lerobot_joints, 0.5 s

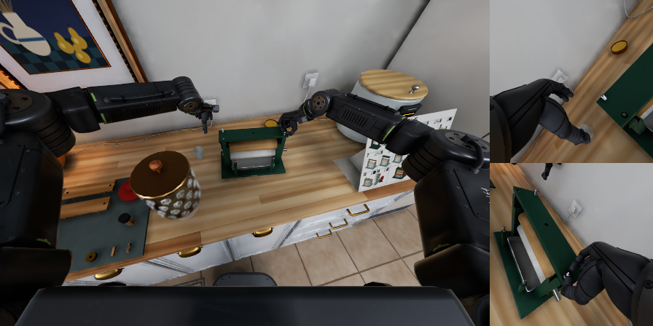R joints 81 39 -88 73 94 -48 -4, 639 -162 207, -9 9 -99, 81 59 -2, 4, tips 14 26 91, 16 49 92, 5 37 56, -9 35 50, -18 34 45. L joints 98 34 -108 86 65 -55 61, 646 147 246, 0 1 -100, -100 3 0, 69, tips 12 2 105, 20 -81 105, 5 -80 105, -9 -34 55, -18 -33 50. Torso joints 911. Base. Head 0 52. Camera 131 0 659, 61 0 -79, 0 -100 0
{"right_j1.pos": 81.0, "right_j2.pos": 39.3, "right_j3.pos": -88.3, "right_j4.pos": 73.0, "right_j5.pos": 93.8, "right_j6.pos": -48.4, "right_j7.pos": -4.0, "right_grip.pos": 5, "right_thumb_x.pos": 14.5, "right_thumb_y.pos": 26.2, "right_thumb_z.pos": 90.5, "right_index_x.pos": 15.6, "right_index_y.pos": 49.0, "right_index_z.pos": 91.7, "right_middle_x.pos": 5.3, "right_middle_y.pos": 36.6, "right_middle_z.pos": 56.3, "right_ring_x.pos": -8.8, "right_ring_y.pos": 35.1, "right_ring_z.pos": 49.9, "right_little_x.pos": -18.1, "right_little_y.pos": 33.9, "right_little_z.pos": 45.1, "left_j1.pos": 98.0, "left_j2.pos": 34.4, "left_j3.pos": -107.8, "left_j4.pos": 85.8, "left_j5.pos": 64.7, "left_j6.pos": -55.3, "left_j7.pos": 61.3, "left_grip.pos": 86, "left_thumb_x.pos": 12.5, "left_thumb_y.pos": 1.6, "left_thumb_z.pos": 104.7, "left_index_x.pos": 19.8, "left_index_y.pos": -80.8, "left_index_z.pos": 105.2, "left_middle_x.pos": 5.2, "left_middle_y.pos": -80.3, "left_middle_z.pos": 105.4, "left_ring_x.pos": -8.6, "left_ring_y.pos": -34.0, "left_ring_z.pos": 55.4, "left_little_x.pos": -18.1, "left_little_y.pos": -33.0, "left_little_z.pos": 50.2, "t1.pos": 911.0, "forward.pos": 0.0, "left.pos": 0.0, "turn_left.pos": 0.0, "pan.pos": 0.0, "tilt.pos": 52.0}

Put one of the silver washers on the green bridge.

{"right_j1.pos": 80.3, "right_j2.pos": 39.2, "right_j3.pos": -88.3, "right_j4.pos": 72.9, "right_j5.pos": 93.5, "right_j6.pos": -47.8, "right_j7.pos": -4.0, "right_grip.pos": 0, "right_thumb_x.pos": 15.3, "right_thumb_y.pos": 29.7, "right_thumb_z.pos": 89.5, "right_index_x.pos": 16.2, "right_index_y.pos": 45.1, "right_index_z.pos": 89.7, "right_middle_x.pos": 5.3, "right_middle_y.pos": 36.6, "right_middle_z.pos": 56.2, "right_ring_x.pos": -9.0, "right_ring_y.pos": 35.3, "right_ring_z.pos": 49.8, "right_little_x.pos": -17.7, "right_little_y.pos": 33.9, "right_little_z.pos": 44.9, "left_j1.pos": 98.0, "left_j2.pos": 34.4, "left_j3.pos": -107.8, "left_j4.pos": 85.8, "left_j5.pos": 64.7, "left_j6.pos": -55.3, "left_j7.pos": 61.3, "left_grip.pos": 87, "left_thumb_x.pos": 12.0, "left_thumb_y.pos": 2.0, "left_thumb_z.pos": 104.7, "left_index_x.pos": 19.8, "left_index_y.pos": -81.1, "left_index_z.pos": 105.1, "left_middle_x.pos": 5.1, "left_middle_y.pos": -80.4, "left_middle_z.pos": 105.4, "left_ring_x.pos": -8.6, "left_ring_y.pos": -34.0, "left_ring_z.pos": 55.4, "left_little_x.pos": -17.6, "left_little_y.pos": -33.1, "left_little_z.pos": 49.9, "t1.pos": 911.0, "forward.pos": -0.1, "left.pos": 0.0, "turn_left.pos": 0.0, "pan.pos": 0.0, "tilt.pos": 52.0}
